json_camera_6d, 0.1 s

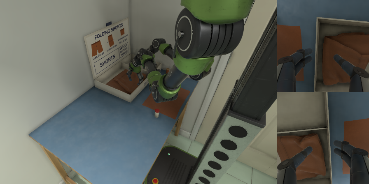R 79 -191 1302, -2 76 65, 86 35 -38, 55, tips 0 -36 146, 12 36 147, -12 36 147. L -25 -79 1172, -2 76 65, -85 -35 39, 55, tips 0 37 145, 12 -36 147, -12 -36 147. Base. Camera 822, 2 -76 -65
{"right": {"position": [0.079, -0.191, 1.302], "rotation": [0.518, -0.550, 0.655, 0.855, 0.351, -0.381], "gripper": 0.055, "thumb": [0.000, -0.036, 0.146], "index": [0.012, 0.036, 0.147], "middle": [-0.012, 0.036, 0.147]}, "left": {"position": [-0.025, -0.079, 1.172], "rotation": [-0.525, 0.544, -0.654, -0.851, -0.353, 0.388], "gripper": 0.055, "thumb": [0.000, 0.037, 0.145], "index": [0.012, -0.036, 0.147], "middle": [-0.012, -0.036, 0.147]}, "base": [0.000, 0.000, 0.000]}

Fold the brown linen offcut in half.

{"right": {"position": [0.083, -0.192, 1.305], "rotation": [0.518, -0.547, 0.658, 0.855, 0.352, -0.381], "gripper": 0.055, "thumb": [0.000, -0.036, 0.146], "index": [0.012, 0.036, 0.147], "middle": [-0.012, 0.036, 0.147]}, "left": {"position": [-0.021, -0.081, 1.173], "rotation": [-0.525, 0.542, -0.657, -0.851, -0.355, 0.388], "gripper": 0.055, "thumb": [0.000, 0.037, 0.145], "index": [0.012, -0.036, 0.146], "middle": [-0.012, -0.037, 0.147]}, "base": [-0.012, -0.036, -0.002]}
